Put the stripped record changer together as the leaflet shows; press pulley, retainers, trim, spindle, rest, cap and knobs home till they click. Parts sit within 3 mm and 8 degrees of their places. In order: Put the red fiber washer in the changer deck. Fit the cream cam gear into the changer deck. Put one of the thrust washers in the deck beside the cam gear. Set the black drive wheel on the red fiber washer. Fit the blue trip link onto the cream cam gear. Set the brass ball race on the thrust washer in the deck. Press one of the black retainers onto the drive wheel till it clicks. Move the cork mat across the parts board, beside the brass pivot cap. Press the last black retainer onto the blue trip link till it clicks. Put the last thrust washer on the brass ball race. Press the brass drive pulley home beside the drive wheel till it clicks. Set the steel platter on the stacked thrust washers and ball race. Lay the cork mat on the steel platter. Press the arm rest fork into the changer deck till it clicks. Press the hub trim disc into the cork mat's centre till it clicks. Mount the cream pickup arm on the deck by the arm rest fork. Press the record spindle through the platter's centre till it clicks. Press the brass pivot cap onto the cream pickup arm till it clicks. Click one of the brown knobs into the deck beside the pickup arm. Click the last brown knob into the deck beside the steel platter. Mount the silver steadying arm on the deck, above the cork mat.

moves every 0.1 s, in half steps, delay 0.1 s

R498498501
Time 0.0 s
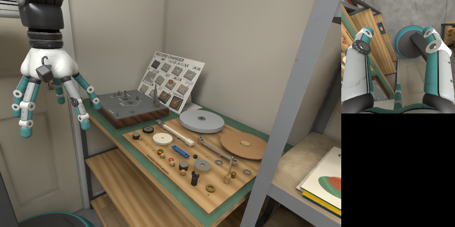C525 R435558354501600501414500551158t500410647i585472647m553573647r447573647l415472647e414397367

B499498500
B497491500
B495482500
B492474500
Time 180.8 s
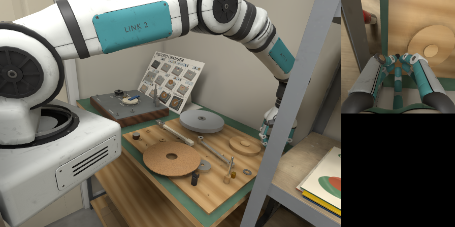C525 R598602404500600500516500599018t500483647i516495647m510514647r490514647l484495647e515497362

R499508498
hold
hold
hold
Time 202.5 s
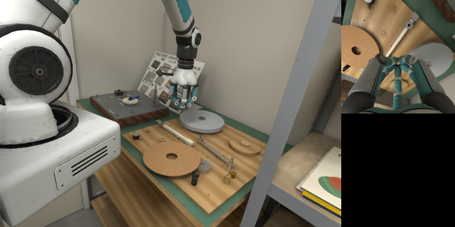C525 R508578435500600499593500536013t500486646i514495646m508512646r491512646l486495646e466451367

R421492576
R421494576
R421496576
R421496576
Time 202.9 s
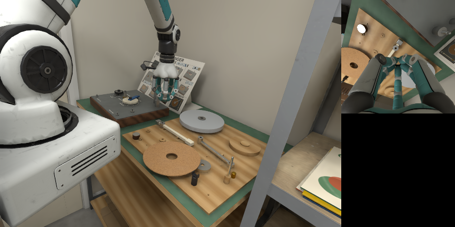C525 R491577451500600499593500536013t500486646i514495646m508512646r491512646l486495646e460454375

R421496576
R421496576503498500500
R421498576
R423498574
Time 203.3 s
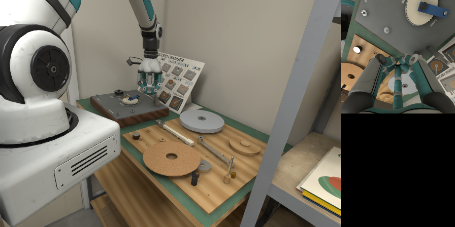C525 R472577470501600500593500537013t500486646i514495646m508512646r491512646l486495646e453460384

R423500574
R421502576
R421504576
R423508574
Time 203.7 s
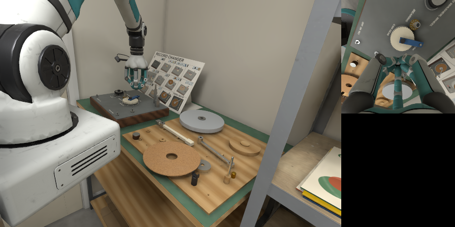C525 R457577485501600500593500537013t500486646i514495646m508512646r491512646l486495646e447469394

R428514568
R438522558
R461526535
R486528512
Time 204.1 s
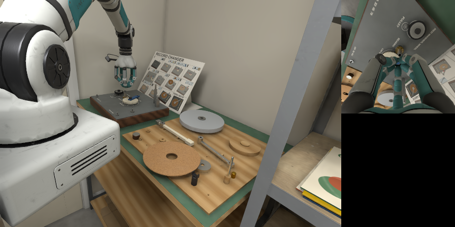C525 R444582497501600499593500537013t500486646i514495646m508512646r491512646l486495646e441482402

R500518500
R502508496
R500500497
hold
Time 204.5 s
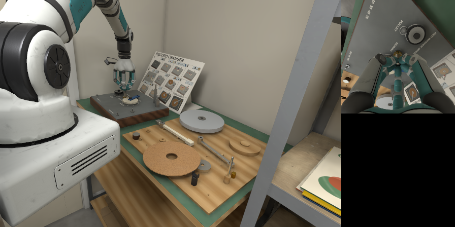C525 R443585498500600500593500537013t500486646i514495646m508512646r491512646l486495646e441483403

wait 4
R504498495
hold
R502496496
hold
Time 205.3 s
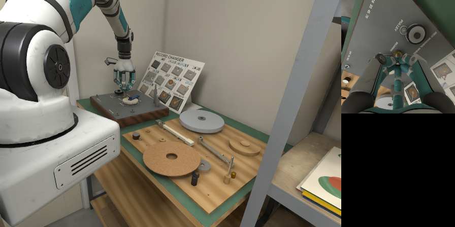C525 R444585497500600500593500537013t500486646i514495646m508512646r491512646l486495646e441483403

hold
hold
R500500497
R500504497
R500506497
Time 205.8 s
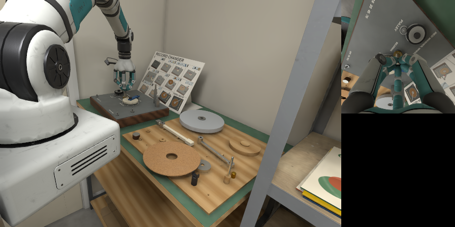C525 R444586497500600500593500537013t500486646i514495646m508512646r491512646l486495646e441483403

R500506497
R500508497
R500508497
R502508496
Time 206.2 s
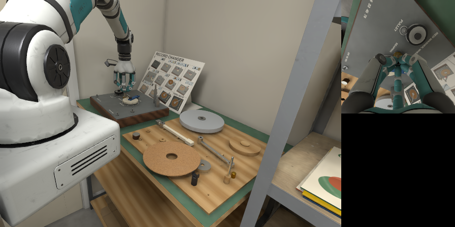C525 R444588498500600500593500537013t500486646i514495646m508512646r491512646l486495646e441484404

R502508496
R500508497
R500506497
R500506497
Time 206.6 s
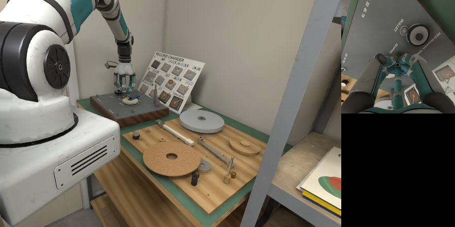C525 R444590498500600500593500537013t500486646i514495646m508512646r491512646l486495646e441485404

R500508497
R500508497
R500508497
R502508496
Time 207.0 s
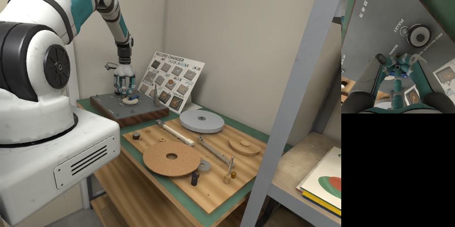C525 R444592498500600500593500537013t500486646i514495646m508512646r491512646l486495646e441486404

R502508496
R500508497
R500506497
R500502497
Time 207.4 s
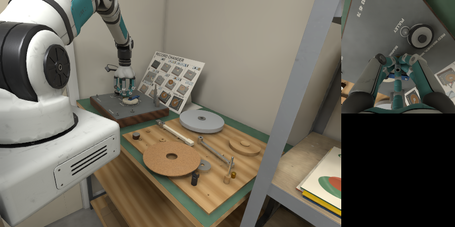C525 R444594498500600500593500537013t500486646i514495646m508512646r491512646l486495646e441487405

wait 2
Ri488504493m493491494
Rt500504498i492503496m496494496r505494496l508503496
Rt500497500i500500499m501501499r500501499l500501499
Rt500493501i506498500m504506501r497505500l494499500
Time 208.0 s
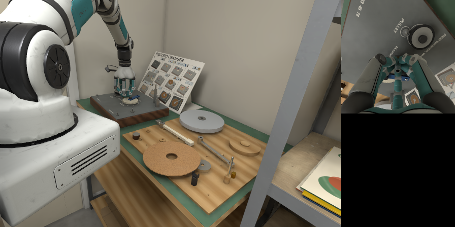C525 R444594497500600500593500537013t500486646i514495646m508512646r491512646l486495646e441487405

Rt500492501i507498500m505507501r496506500l493498500
hold
R500498497r498503501
Rm501501500
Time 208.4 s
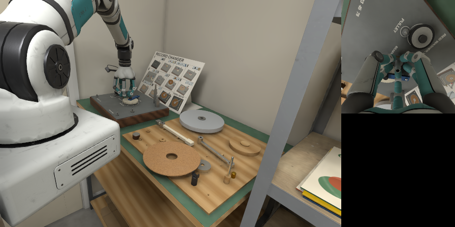C525 R444594498500600500593500537028t500478647i521493646m513518647r487518646l479493646e441487405

R500496497
R500488497
R500478497
R500466497
R502458496
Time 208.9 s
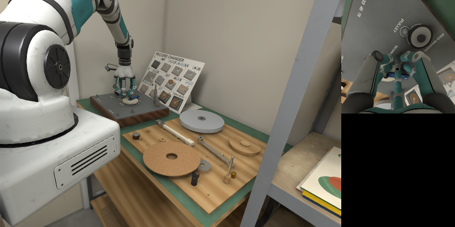C525 R444592498500600500593500537029t500478647i521493646m513518646r487518647l479493646e441485404

R500466497
R500480497
hold
R500496497
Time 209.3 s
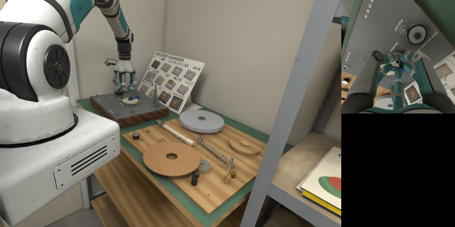C525 R444586498500600500593500537029t500478647i521493646m513518646r487518647l479493646e441483403

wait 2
Rt500497501i504499502m502502501r498502501l495499502
Rt500481505i520494506m511515505r489516505l480494506
Rt500458506i557481503m525535506r474535506l443482503
Rt500444500i573476491m531542501r466547500l427476491
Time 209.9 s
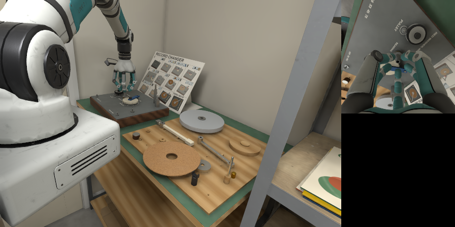C525 R444586497500600500593500537050t500466650i532490651m519526650r481526650l467489651e441483403

Rt500452495i567478479m529541495r471540495l438480483
Rl463488482
Rt500488496l483494489
Ri510497492r497504498l488496491
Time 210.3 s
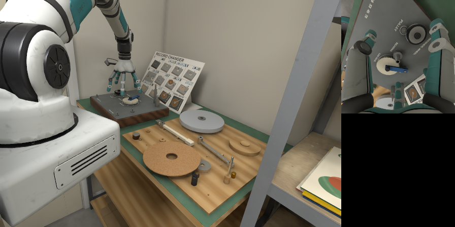C525 R444586497500600500593500537158t500412648i605466635m551571648r449570648l397467637e441483403

Rl492497493
hold
R503492493t500509500m499497500r502497500
R509482489500502500500t500513501m496494500r504494500
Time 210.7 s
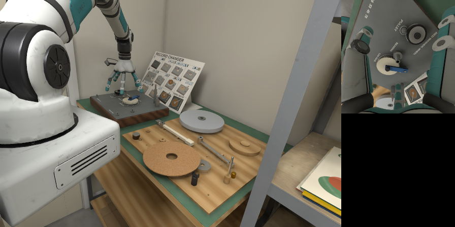C525 R444586497500600500593500537158t500410646i613463629m552573647r447573647l389464631e441483403

R521472475500506500500t500512500m495492500r506492500
R536470455500512500500t500508499m494492499r506492499
R548472439500514500500t500506499m494492499r506492499
R556478433500516500500t500505500m494492500r506492500
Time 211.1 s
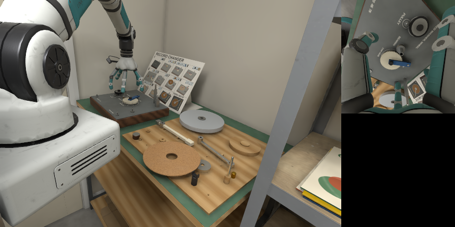C525 R449581491500600500595500532138t500425646i613463629m546563647r455563647l389464631e444473397

R556482431500518500500t500504500m494491500r506492500
R556486431500518500500t500505500m493491500r506491500
R556488431500518500500t500507500m493491500r507491500
R556490431498516501500t500508500m493491500r507491500
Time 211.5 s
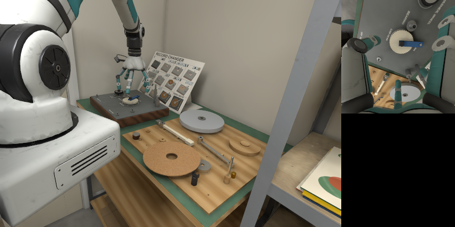C525 R461578477500600501598500519116t500431646i613463629m538552647r462552647l389464631e449463388

R558490430498516501500t500508500m493491500r507491500
R559490431499518498500t500507500m493490500r507490500
R559492431499518498500t500508500m493490500r507490500
R556492431500518500500t500508500m493490500r507490500
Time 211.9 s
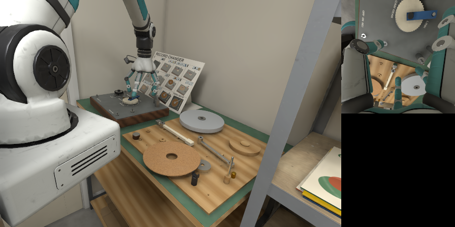C525 R474576463500600500600500506092t500441646i613463629m530542647r470542647l389464631e454456379

R556494431500518500500t500509500m493490500r507490500
R556494431499516498500t500510500m493490500r507490500
R558494430497516500500t500510500m493490500r507490500
R558494430500518500500t500511500m493490500r507491500
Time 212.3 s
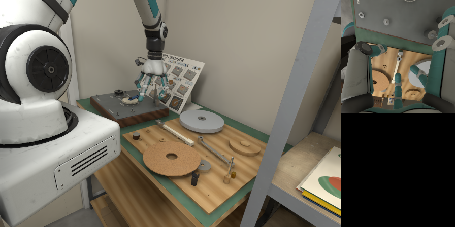C525 R488575446500600500600500492062t500454646i613463629m521529647r479529647l389464631e458451371

R557496432500518500500t500511500m493491500r507491500
R556496431500518500500t500511500r506491500
R556496431499516498500t500511500m497495499r503495499
R558496430499516498500t500511500m497496499r503496499
